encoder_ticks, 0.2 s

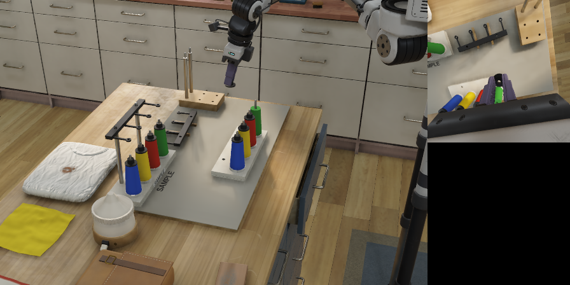R joints 52 106 -86 121 -86 81 69, 692 68 180, 21 0 -98, 1 -100 0, 16. Torso joints 624. Base. Camera 234 1516 897, 28 -80 -52, -95 -33 -1
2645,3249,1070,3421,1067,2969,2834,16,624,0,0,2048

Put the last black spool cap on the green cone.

2661,3265,1096,3521,1085,2971,2920,10,624,0,0,2048
